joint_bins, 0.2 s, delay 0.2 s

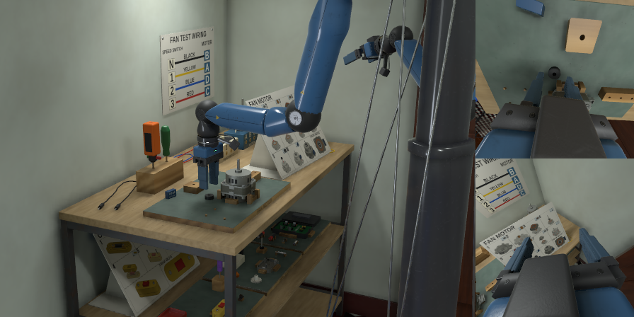R joints -1 -14 144 -1 -65 1, 496 -214 403, 91 0 -42, -1 -100 0, 94. L joints 29 7 85 0 -91 0, 427 408 70, 0 0 -100, 49 -87 0, 43. Torso joints 817. Base. Camera -1265 1230 713, 84 -46 -29, -48 -88 0

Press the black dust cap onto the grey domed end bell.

128 128 128 128 128 128 255 128 129 124 128 132 128 117 128 128 128 128
